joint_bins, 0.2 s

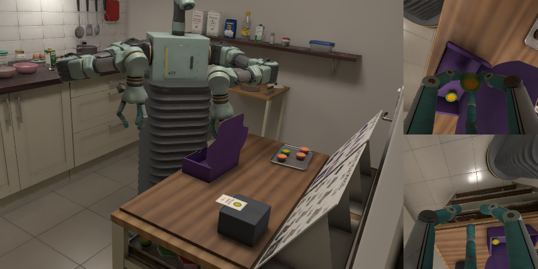R joints 80 52 -69 112 137 -131 17, 459 -273 991, 0 0 -100, 0 100 0, 42, tips 0 -29 147, 25 14 147, -25 15 147. L joints 88 15 -91 89 122 -119 28, 532 65 943, 7 17 -98, -9 98 16, 35, tips 0 25 146, 23 -13 146, -23 -12 146. Torso joints 369. Base. Camera 1695 -468 1454, -87 33 -37, 32 94 8

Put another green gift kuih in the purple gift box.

128 128 128 128 128 128 128 75 128 128 128 128 128 128 128 128 128 126 124 131 114 125 128 118 37 128 128 128 128 128 128 128 128 128 128 128 128 128
